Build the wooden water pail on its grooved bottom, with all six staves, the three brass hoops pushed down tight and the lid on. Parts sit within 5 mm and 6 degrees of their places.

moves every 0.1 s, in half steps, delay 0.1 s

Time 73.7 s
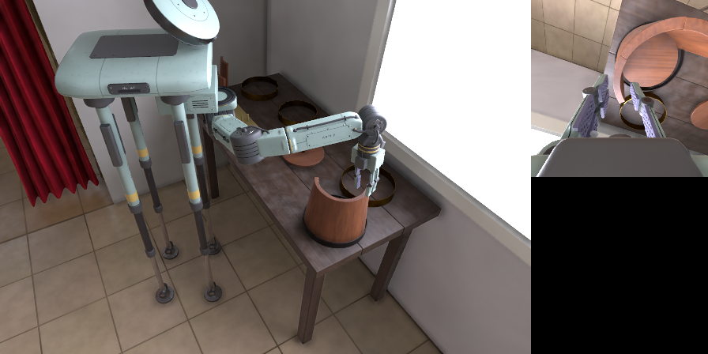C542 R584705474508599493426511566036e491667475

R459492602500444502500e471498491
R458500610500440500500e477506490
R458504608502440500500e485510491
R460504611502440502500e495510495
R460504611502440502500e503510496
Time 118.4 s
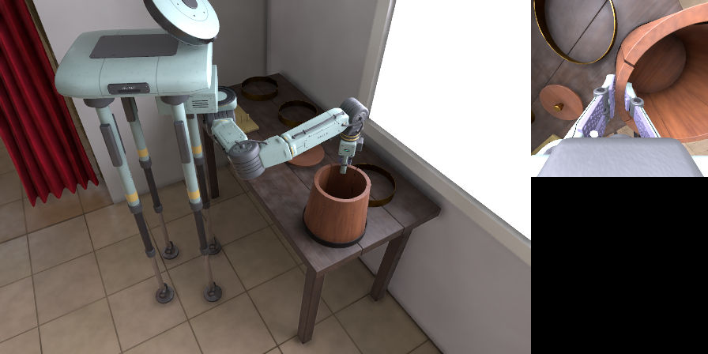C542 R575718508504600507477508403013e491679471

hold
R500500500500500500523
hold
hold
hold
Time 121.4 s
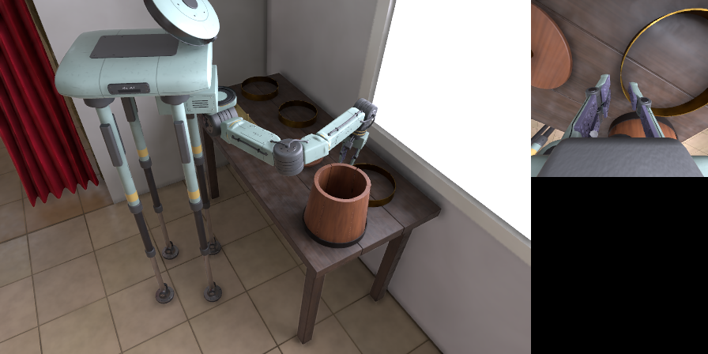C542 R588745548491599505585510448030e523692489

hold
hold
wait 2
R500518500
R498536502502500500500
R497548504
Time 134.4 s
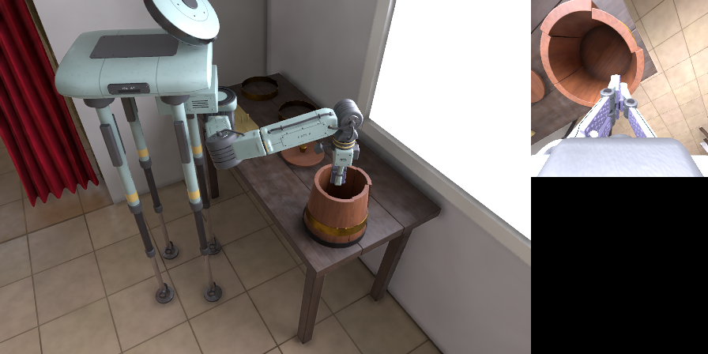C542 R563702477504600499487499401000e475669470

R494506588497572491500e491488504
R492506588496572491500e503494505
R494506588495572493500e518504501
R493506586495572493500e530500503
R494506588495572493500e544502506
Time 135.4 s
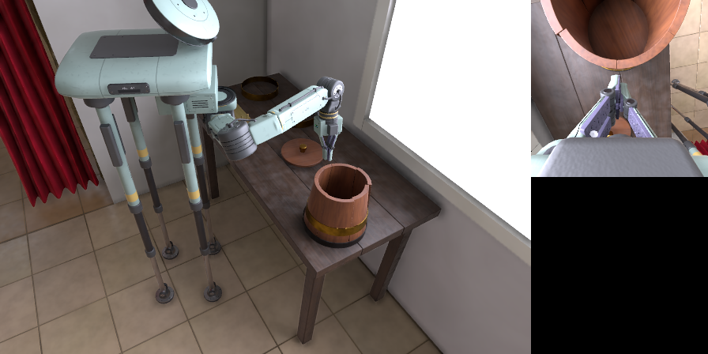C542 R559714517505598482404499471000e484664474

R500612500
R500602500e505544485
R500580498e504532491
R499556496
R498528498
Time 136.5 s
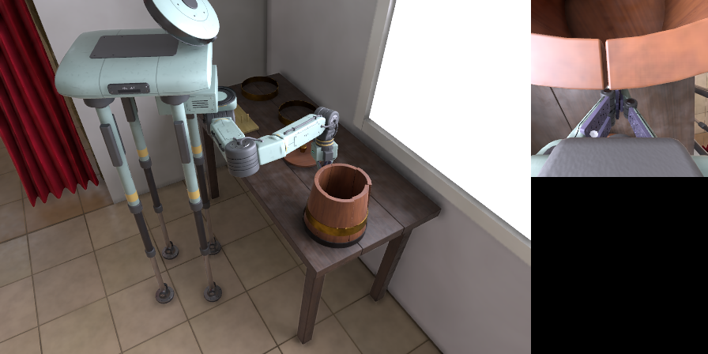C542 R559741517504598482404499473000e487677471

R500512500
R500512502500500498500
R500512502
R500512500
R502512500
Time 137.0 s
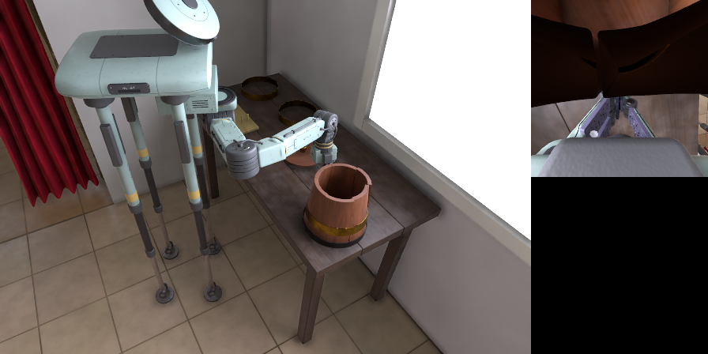C542 R559744517505598482404500473000e487678470

R500512502
R500514500
R500516500
R500520500
R500524498
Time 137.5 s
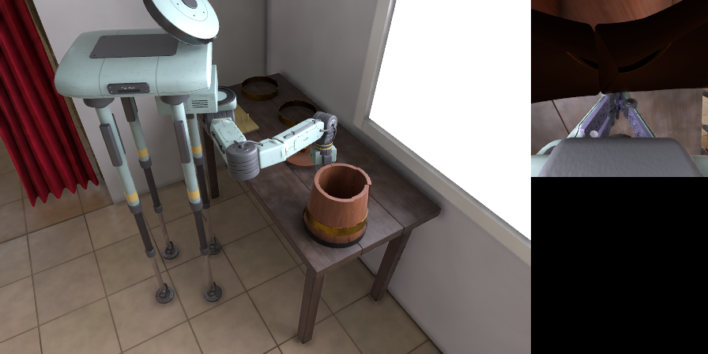C542 R559746518506598481404500473000e488679470

R500526498
R500526498502500502500
R500530498
R499530496
R502502498502500502500
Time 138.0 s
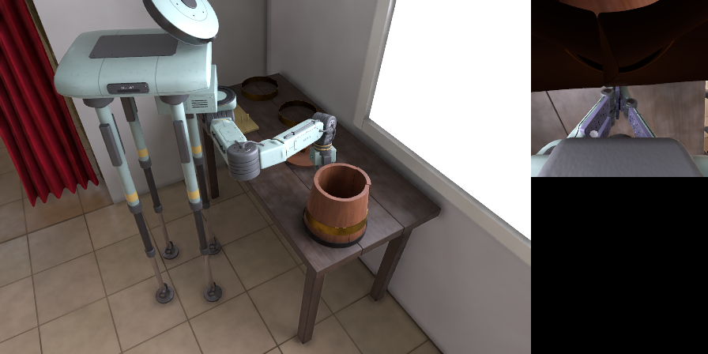C542 R559747518507598480404501473000e489680470

R500502498
hold
hold
hold
hold
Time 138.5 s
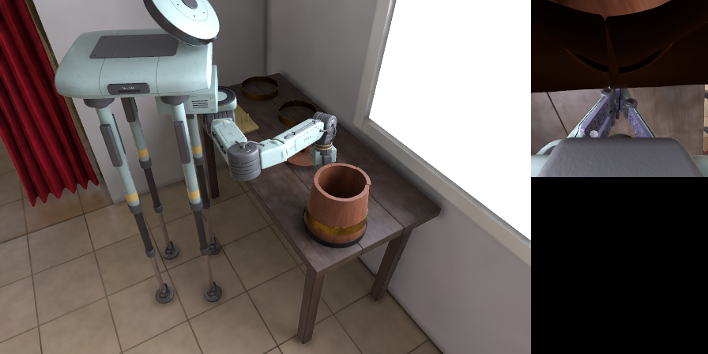C542 R559747518506598480404500473000e489680470

R487496496504490503500
R471488493504476503500
R450478483502458500500
R434474470502442498500e394506479
R429474457502432498500e371514481
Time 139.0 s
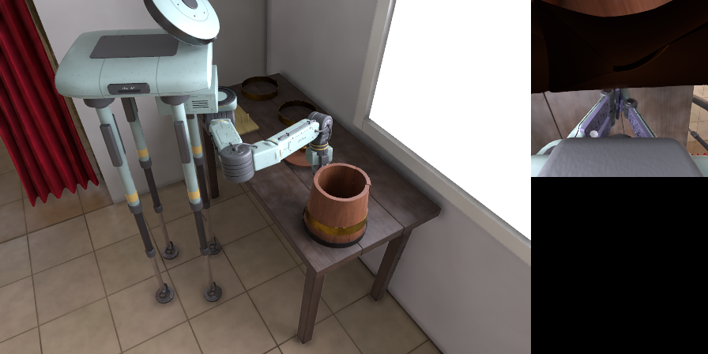C542 R554744516508598483409500458000e481681468

R434478449500430500500e370524487
R442486441500430500500e375536496
R449492432502430500500e380546503
R459496421502428500500e395548509
R470500417500428500500
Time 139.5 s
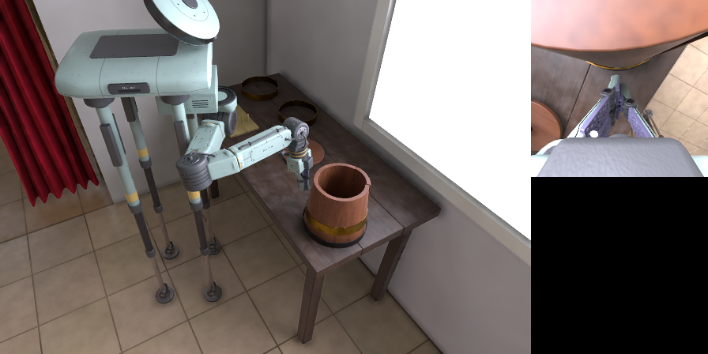C542 R538739503518598492450502414000e448688465

R483502414498428500500
R492502411498428500500
R504502413500430500500
R515502415500430500500e515518495
R527502418498428500500e536508490
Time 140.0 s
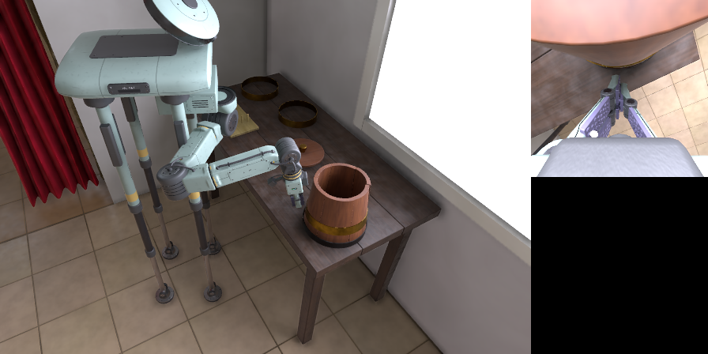C542 R534739481520598505510503401000e435700467

R537502419498428500500e551504487
R546504425498428500500e566504485
R555504431498428498500e580500486
R564502440498430498500e592494488
R572500448498430498500e603490492
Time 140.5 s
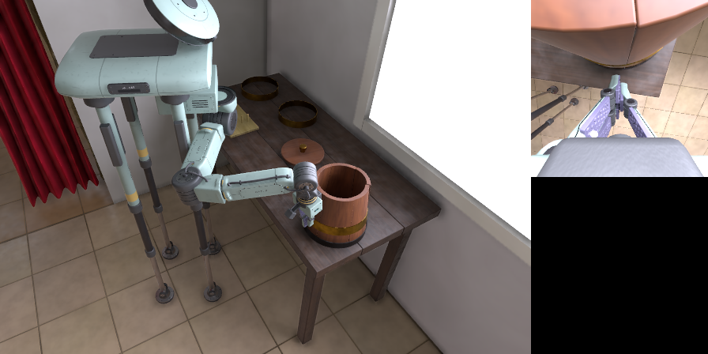C542 R543740461514598516566503425000e448701464

R580502460496428497500e612488498
R585502471496428497500
R586502485496430497500
R588502498496430497500
R588500510496430497500
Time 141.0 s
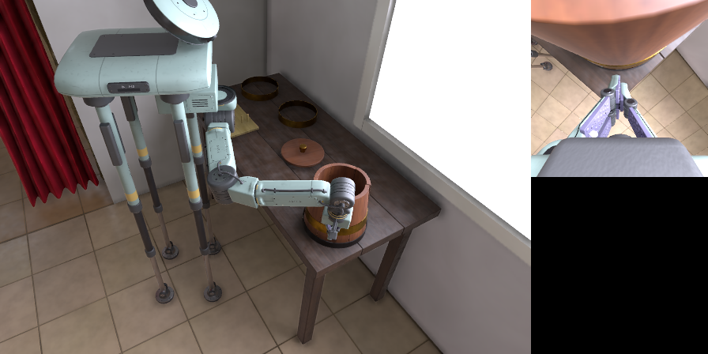C542 R563741451503597522597502478000e476699465

R580498519496434499500e603478537
R561504523498448500500
R535510521498468500500
R516510513
R505504505498496498500
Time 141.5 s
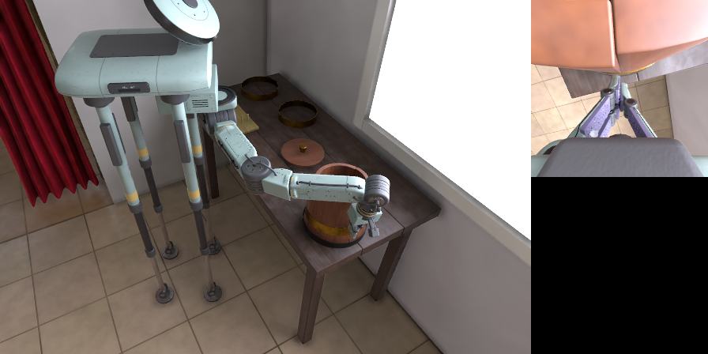C542 R579742455493598521596501526000e499696472

hold
hold
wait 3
R502502500
R502508500
R502512500
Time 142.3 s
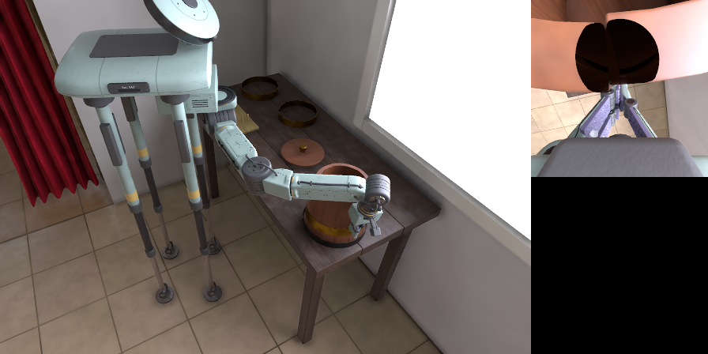C542 R580743455494598520596500528000e499696472

R502514502
R500514502
R500514502498500500500
R500516502
R502516502
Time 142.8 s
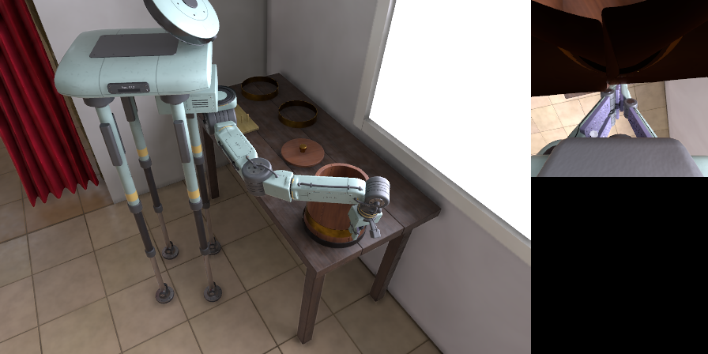C542 R580745455494598519596500528000e499698472

R500516502
R500516502
R500516502
R500518502
R500522502
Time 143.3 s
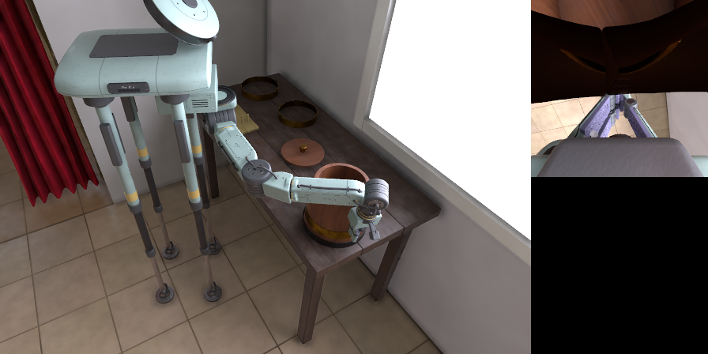C542 R580747455494598519596500528000e499699472

R500526502
R499532504
R499534504
hold
hold
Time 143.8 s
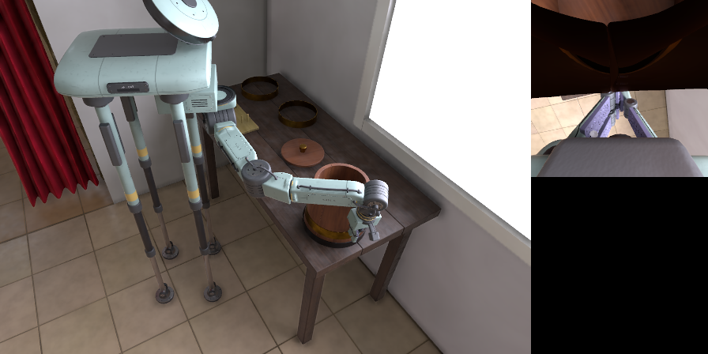C542 R580748455495598520596499528000e499700472

R502516500
R502496498
R503462496e500472502
R503426496e503452505
R500400498e506444509
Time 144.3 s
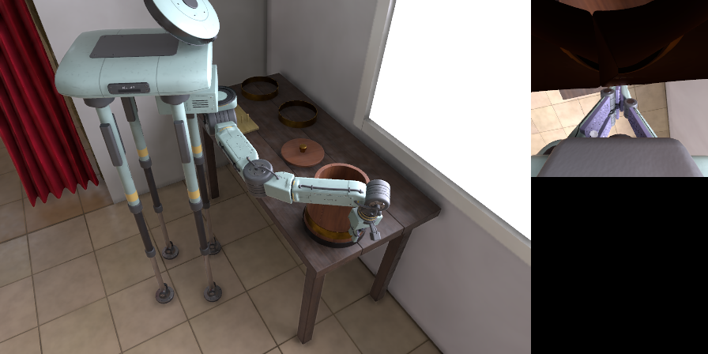C542 R581746455494598520596501528000e500698472

R500396500e512434512
R500400498e513428519
R500398498e520432524
R502402498e523444529
R502410500
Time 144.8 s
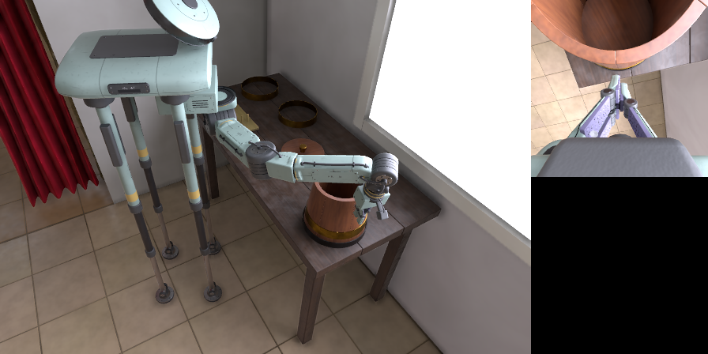C542 R581720454494598519596500528000e503682476

R500430500
R500452500
R500476498
hold
hold
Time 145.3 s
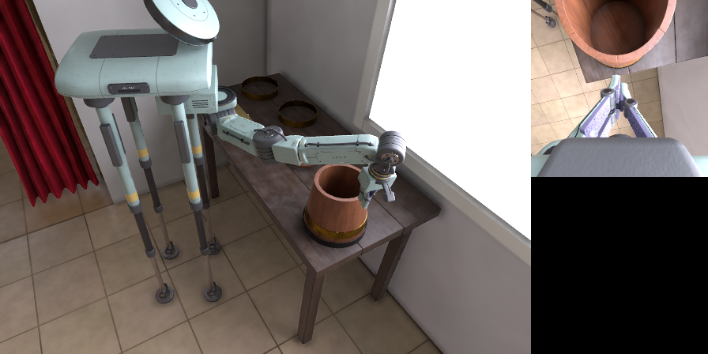C542 R581704454494598519596500528000e509673482

hold
hold
R492500521500496500530
R486500546498494500500e450496473
R474498577498490500500e429482467
R464498599498486500500e424476470
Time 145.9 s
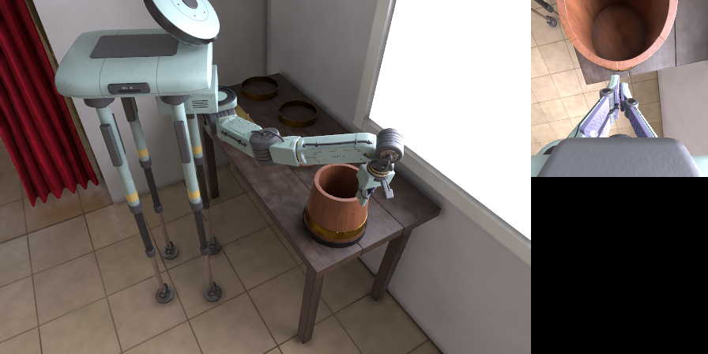C542 R580704458494598518595500530003e504674479

R457500612500484502500e433484476
R459500615500484502500e448492483
R461498615500482500500e462496487
R461498617498482500500e469492492
R459500615498484502500e478494496
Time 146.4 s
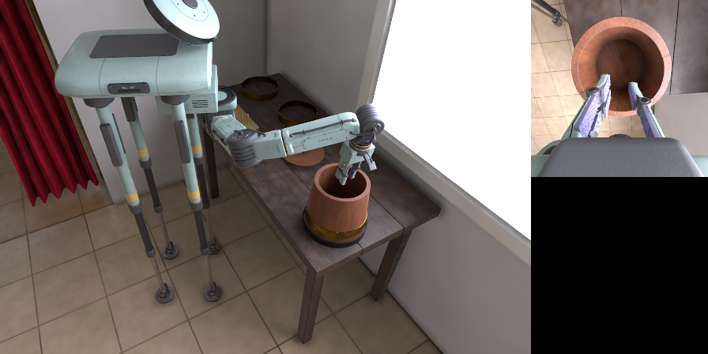C542 R570704485492599515590501543030e489670473

R459498615500484502500e487486502
R461498615500482500500e495488503
R461498613500484500500e503486507
R461500613500484500500e509488508
R461500615500484502500e523494510
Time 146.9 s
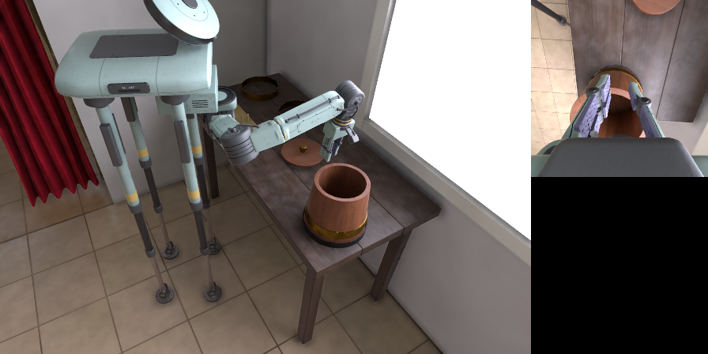C542 R560704514490599511583502555030e486666474

R461498613498484502500e532498512
R461498613498482500500e538492517
R461498613498482500500e538482523
R461498617500482500500e543474532
R461502615498484500500e550478536
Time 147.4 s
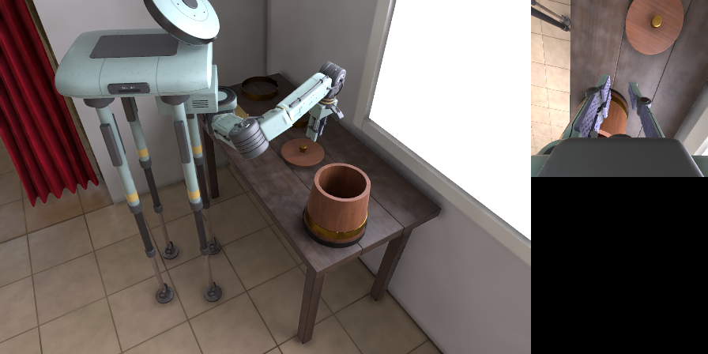C542 R550704543489599507574504567030e493663478

R461502613498484500500e566492538
R461502615500484500500e586514544
R461504613500484500500e584508554
R461506615500482500500e588508567
R461506613498482498500e586504577
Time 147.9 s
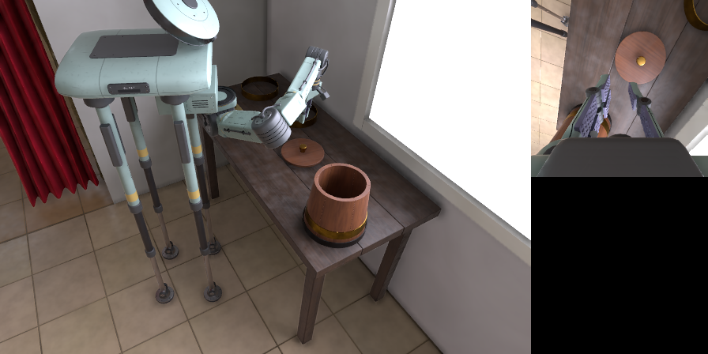C542 R540705571489599503564505577030e511662489

R461508613498484498500e582500586
R461508613498484498500e582506596
R461508613500484500500e573504605
R461512613500484500500e569512612
R462514611498484498500e562514619
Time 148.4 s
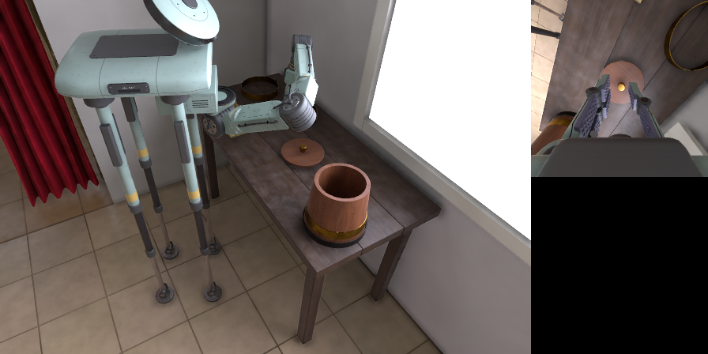C542 R530706600490599499551506586030e531662512

R462514611498484498500e547506620
R462514611500484498500e529492619
R461514613500484498500e528508627
R464516611500484498500e523522630
R464520611500482498500
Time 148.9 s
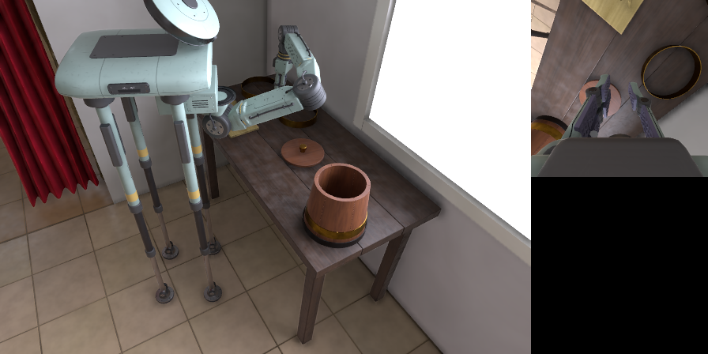C542 R520710629492600496539507592030e543663544

R464520611498484498500
R462520611498484498500e486506621
R461522613500484498500e476506620
R464522611501482496500e469508614
R466522610501484496500e462512611
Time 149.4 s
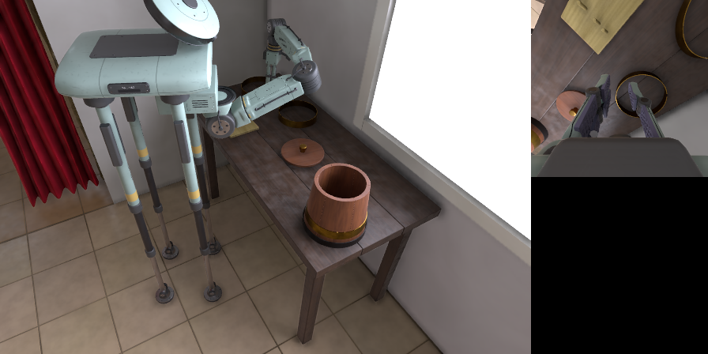C542 R510715657494599492525509596030e541666577

R464522611501484496500e456518610
R464526609500484498500e449520605
R466530608500484498500e444524598
R467546604501484496500e439526593
R471564592503486496500e443528579
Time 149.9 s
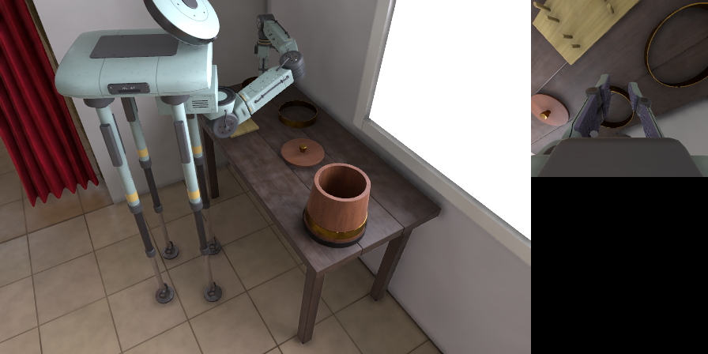C542 R500721685497599490511510599030e529671606

R479586569502490498500e459536558
R489596547502494498500
R498588524502496498500
R503564509
R502532500
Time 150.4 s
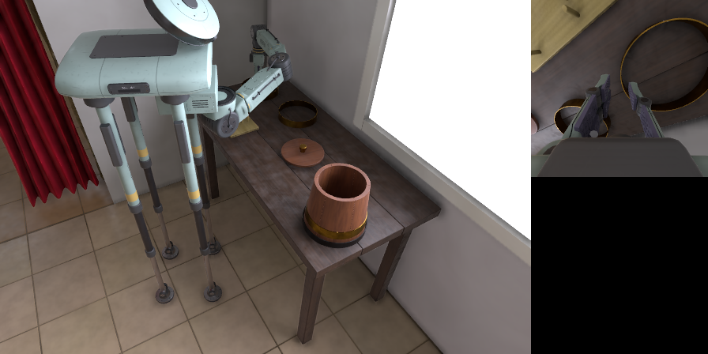C542 R494742701499599490503510599030e519681620

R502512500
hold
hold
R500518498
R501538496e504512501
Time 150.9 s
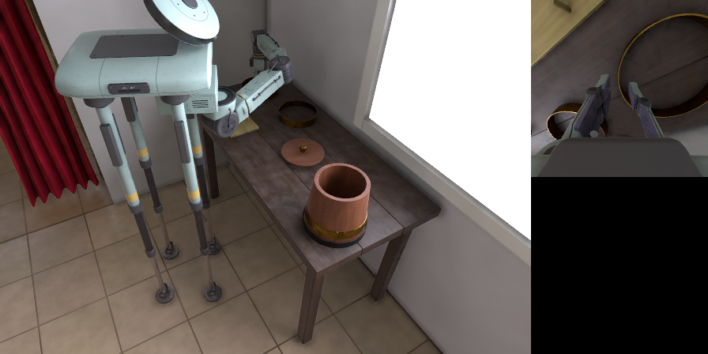C542 R495746701500600490503510600030e520684620

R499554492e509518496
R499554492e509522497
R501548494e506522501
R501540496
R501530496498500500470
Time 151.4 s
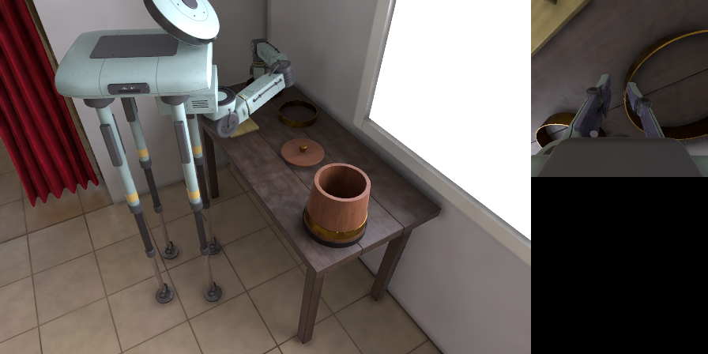C542 R495757700500600491503509600029e522688620

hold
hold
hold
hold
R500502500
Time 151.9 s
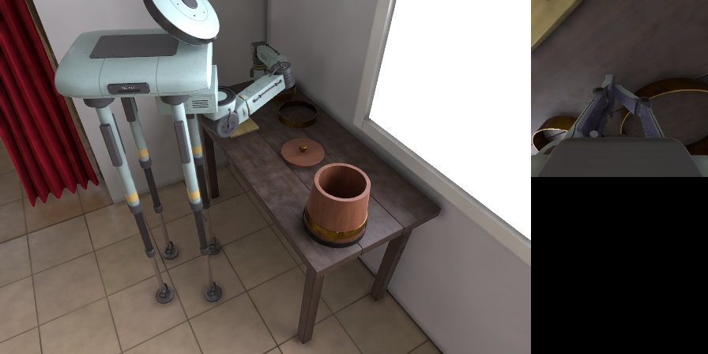C542 R495760699500599490503510599015e522690620

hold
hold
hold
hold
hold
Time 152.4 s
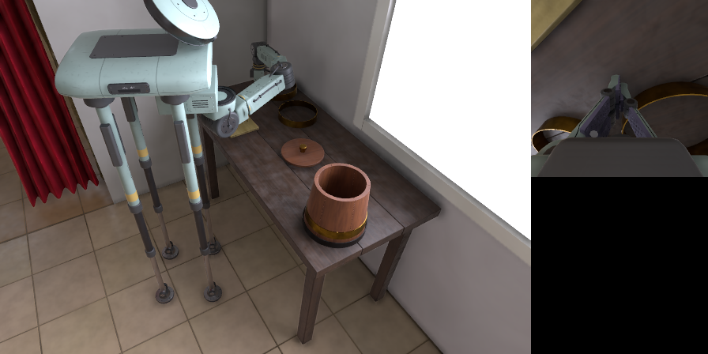C542 R495760699500599490503510599000e522690620

hold
R504480503500500500530
R509460504500504500500
R525448511500522500500
R540454515500540500500
R549472521500556500500e496490499
